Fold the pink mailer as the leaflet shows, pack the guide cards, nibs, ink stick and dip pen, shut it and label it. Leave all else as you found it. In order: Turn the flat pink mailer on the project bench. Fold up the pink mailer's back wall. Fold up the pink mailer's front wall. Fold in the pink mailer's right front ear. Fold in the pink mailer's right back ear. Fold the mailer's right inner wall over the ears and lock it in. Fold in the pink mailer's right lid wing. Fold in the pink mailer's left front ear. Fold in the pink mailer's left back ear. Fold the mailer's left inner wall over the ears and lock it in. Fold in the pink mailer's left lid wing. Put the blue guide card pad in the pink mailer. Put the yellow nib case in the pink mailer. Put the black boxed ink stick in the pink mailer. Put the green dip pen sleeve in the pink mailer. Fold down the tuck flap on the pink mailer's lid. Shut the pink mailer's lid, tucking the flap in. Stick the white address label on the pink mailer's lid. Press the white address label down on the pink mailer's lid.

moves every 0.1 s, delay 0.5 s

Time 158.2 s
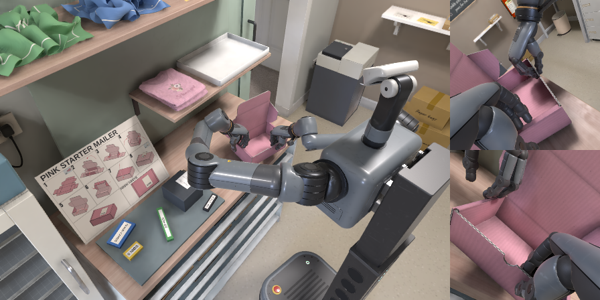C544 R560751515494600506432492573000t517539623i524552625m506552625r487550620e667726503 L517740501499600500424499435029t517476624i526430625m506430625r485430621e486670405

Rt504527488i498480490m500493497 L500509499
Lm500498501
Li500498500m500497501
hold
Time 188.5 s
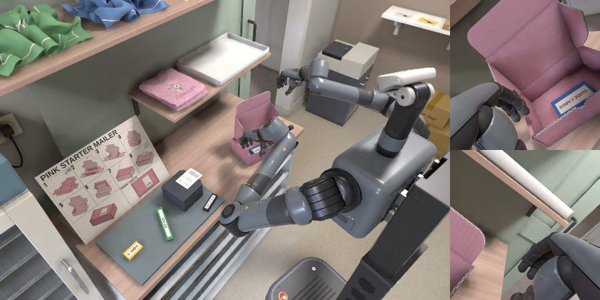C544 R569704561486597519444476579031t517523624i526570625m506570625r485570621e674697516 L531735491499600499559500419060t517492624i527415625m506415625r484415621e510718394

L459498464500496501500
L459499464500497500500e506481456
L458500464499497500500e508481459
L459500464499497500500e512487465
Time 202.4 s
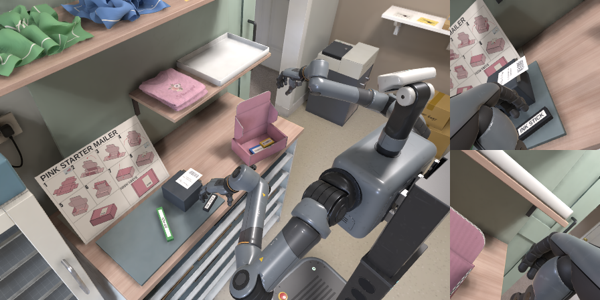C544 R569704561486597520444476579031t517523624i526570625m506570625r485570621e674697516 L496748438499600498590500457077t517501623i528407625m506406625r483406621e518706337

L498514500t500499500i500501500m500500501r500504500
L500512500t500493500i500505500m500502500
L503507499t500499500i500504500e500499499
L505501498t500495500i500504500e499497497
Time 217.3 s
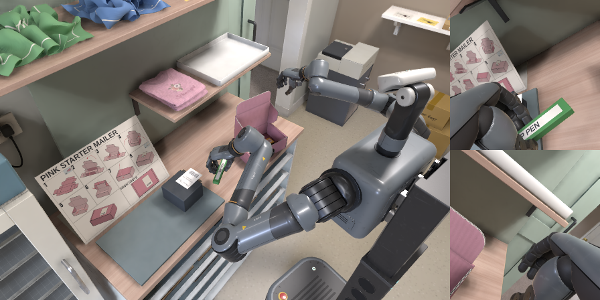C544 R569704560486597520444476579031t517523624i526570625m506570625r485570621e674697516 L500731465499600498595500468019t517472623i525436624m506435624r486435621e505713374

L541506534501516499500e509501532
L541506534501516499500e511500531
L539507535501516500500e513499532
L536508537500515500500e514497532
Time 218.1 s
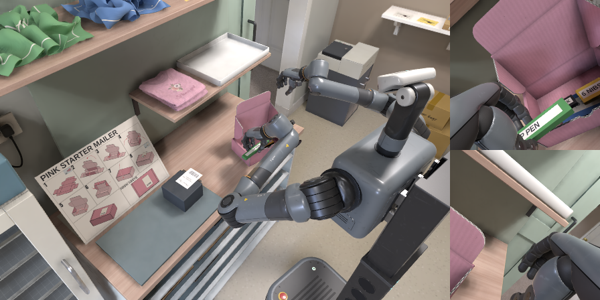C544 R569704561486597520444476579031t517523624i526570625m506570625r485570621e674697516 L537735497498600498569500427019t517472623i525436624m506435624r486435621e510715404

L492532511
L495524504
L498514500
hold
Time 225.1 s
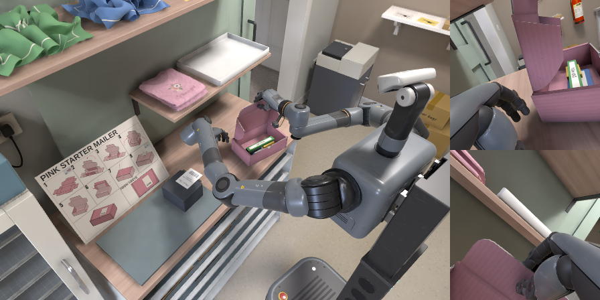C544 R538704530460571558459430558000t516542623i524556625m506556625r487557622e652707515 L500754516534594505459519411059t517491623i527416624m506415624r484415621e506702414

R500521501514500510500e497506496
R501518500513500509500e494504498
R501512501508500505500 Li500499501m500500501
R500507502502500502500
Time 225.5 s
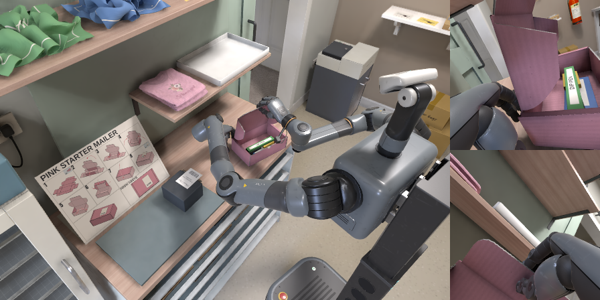C544 R541707527450548572472412539000t516542623i524556624m506556625r487557621e656711513 L511754521533594505459519411059t517491623i527416624m506415624r484415621e508703416

R499504503t505530485m500489496r500498499
Li500501500
hold
hold
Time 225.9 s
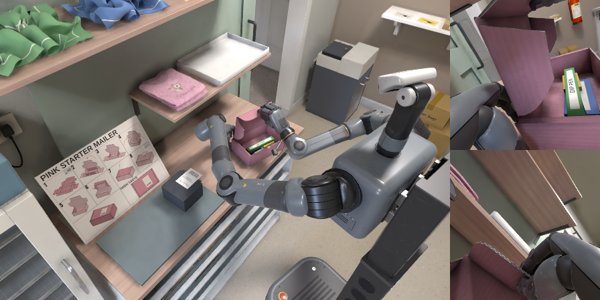C544 R541712526445523580486403519000t516542623i524555624m506555625r487556621e655714511 L512755522533594505459519411059t517491623i527416624m506415624r484415621e508704416

Li500500499
L499501502
hold
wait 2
R499499504493500495500t502516494i499492497m500494498r500499500
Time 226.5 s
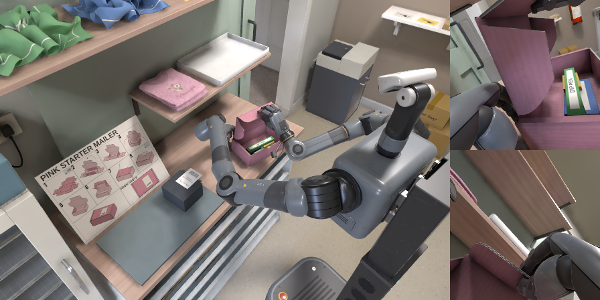C544 R541713526444520580489402516000t516542623i524555624m506556625r487556620e655714511 L512755522533594505459519411060t517492623i527415625m506415625r484415621e508704416

R498494505487500491500t501500500i500499500m500499500r500499500
R498491505485500490500t500499500i500501500m500501500r500501500
R498490505484500490500t500499500i500502500m500502500r500502500 L500500500
R498491505485501490500t500499500i500502500m500503500r500503500
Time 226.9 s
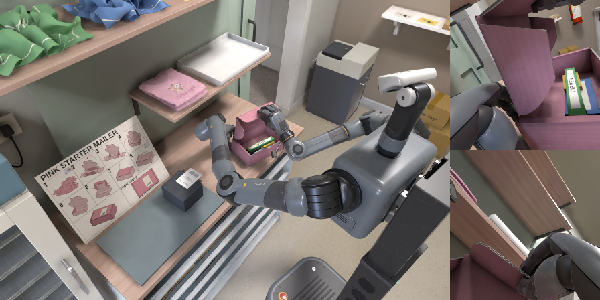C544 R541713526444520580489402516000t516542623i524555624m506555625r487556620e655714511 L511755522533594505459519411060t517492623i527415624m506415625r484415621e509704416

R498491504486501490500t500498500i500503500m500503500r500503500e496493505
R497490504486500491500t500491500i501509500m500508500r499509500e494491506
R497489504486500491500t500486500i501515500m500513499r499512500e492492505
R495487499486500491500t500482500i502518500m500515499r499516500e486494504
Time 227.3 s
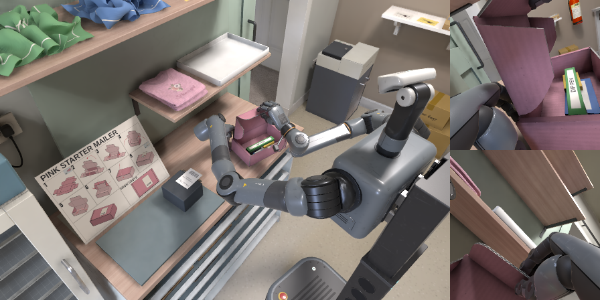C544 R541711527447537576479407530000t517539624i524556624m506556625r487556621e657713511 L511755522533594505459519411060t517492623i527415624m506415625r484415621e509704416

R492484493487500492500t500482499i502517500m500514499r498517500e479494504
R489481486488500492500t500487500i501509500m500509500r499511500e472493504
R487479484489500492500i500502500m500505500r500504500
R485477495490500492500 L500500500
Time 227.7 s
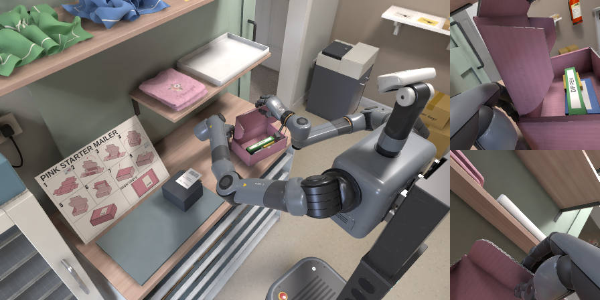C544 R540707529456563564464422552012t517534624i525563624m506563625r486563621e655710513 L511755522533594505459519411060t517492623i527415624m506415625r484415621e508704416

R485478508490500493500
R486485516490500494500
R486493519492500495500
R488504519495500496500
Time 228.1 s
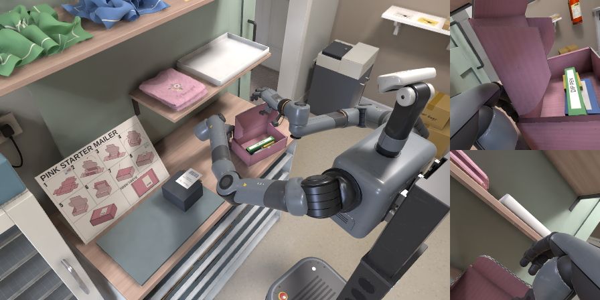C544 R536700524465579550455439565049t517515624i527581625m506579624r484581621e647707515 L511755523533594505459519411060t517492623i527415624m506415625r484415621e508704416

R490511515497500498500
R495510509
hold
hold
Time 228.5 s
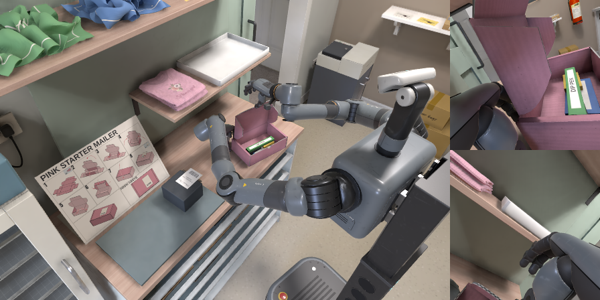C544 R530693528474589537449455573050t516513624i527580625m506580624r484580621e634702516 L511755522533594505459519411060t517492623i527415624m506415625r484415621e508704416

hold
hold
hold
hold
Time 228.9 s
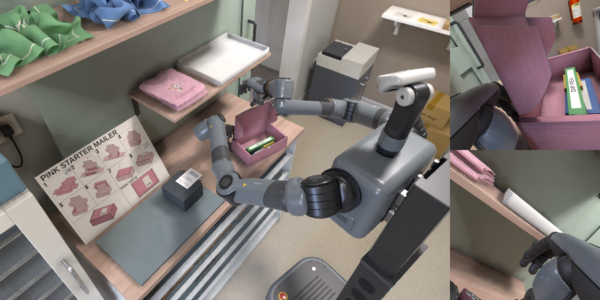C544 R526697533477592533447460575050t516513624i527580625m506580624r484580621e631701515 L511755523533594505459519411060t517492623i527415624m506415625r484415621e508704416

L501499499
hold
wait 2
R505507491
R511514483e509508498
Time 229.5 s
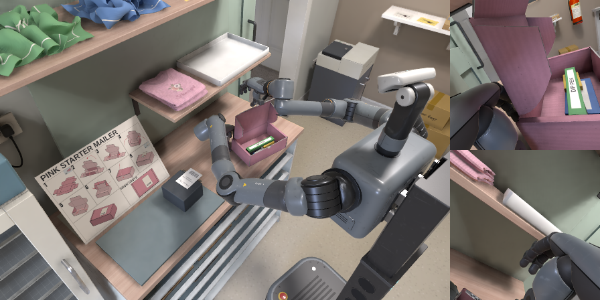C544 R527697533477591533448459575050t516513624i527580625m506580624r484580621e632701515 L511755523533594505459519411060t517492623i527415624m506415625r484415621e508704416

R515514478e511509498
R516513476e510510497
R515515476
R514517478t500498499
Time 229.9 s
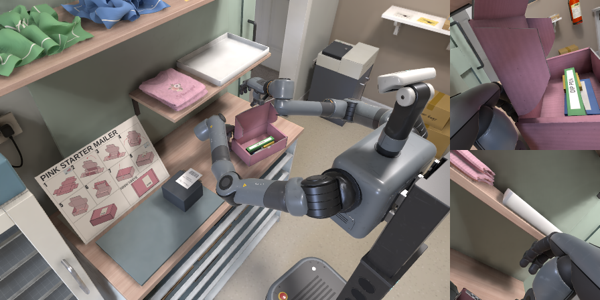C544 R527697533477591533448459575050t516513624i527580625m506580624r484580621e632701515 L512755522533594505459519411060t517492623i527415624m506415625r484415621e508704416

R514520479
R514522480t500496499
R512524482t500496500
R510526485e511509495
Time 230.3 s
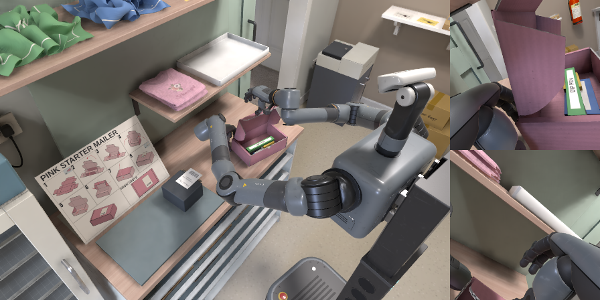C544 R533702524477591534448459575048t517515624i527580625m506580624r484580621e636705514 L512755522533594505459519411060t517492623i527415624m506415625r484415621e508704416

R507528490t500496501e511508495
R503530495e510508495
R498527502
R495522508t500501500
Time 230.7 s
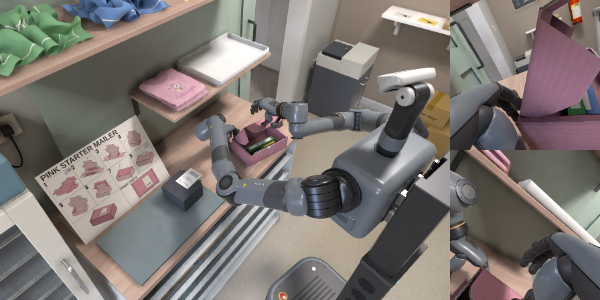C544 R539711515477591534448459575048t517516623i527580625m506580624r484580621e641711512 L512755522533594505459519411060t517492623i527415624m506415625r484415621e508704416

R492517512
R492512513t501505500
R494507509t501507500
R497503505t501508500 Li500501501
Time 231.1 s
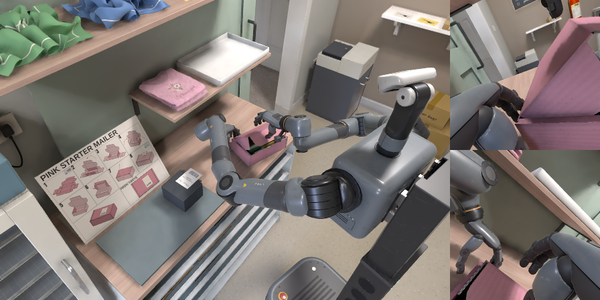C544 R542723510477591534448459575053t517511623i527580625m506580624r484580621e646715510 L512755522533594505459519411060t517492623i527415624m506415625r484415621e508704416

Rt501509500
Rt501509500
Rt501509500
Rt501508500
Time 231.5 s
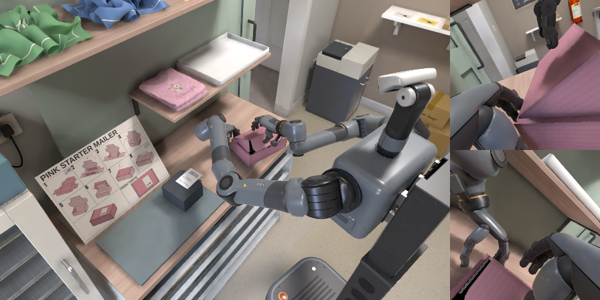C544 R540730513477592533447460575057t516507623i527580625m506580624r484580621e647717509 L512755522533594505459519411060t517492623i527415624m506415625r484415621e508704416

R498501504t502508500
R497500505
R497500505
hold
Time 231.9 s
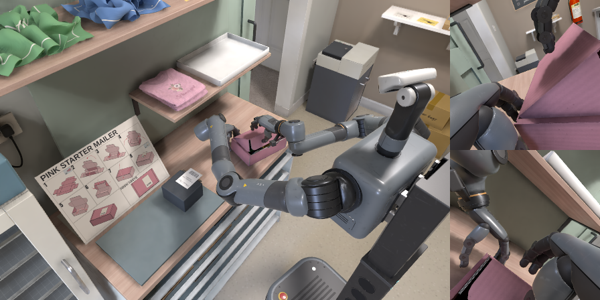C544 R539731514477591533447460575053t516511623i527580625m506580624r484580621e647717509 L512754522533594505459519411060t517492623i527415625m506415625r484415621e508704416

Rt501504501
Rt501503501 Li500501499
hold
Rt501503500
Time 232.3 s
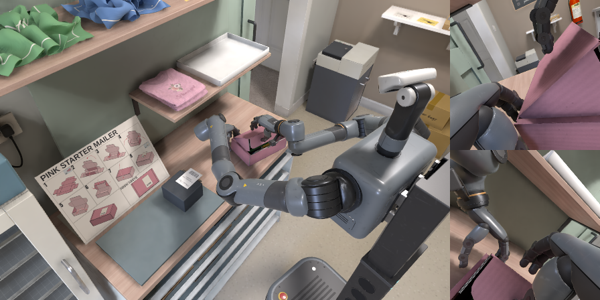C544 R539731515477591533447460575049t517515623i527580625m506580624r484580621e647716509 L512754522533594505459519411060t517492623i527415625m506415625r484415621e508704416

R499502501t501503500 Li500502500
R500508498500501500500t501502499
R501514495
R502517495499500500500
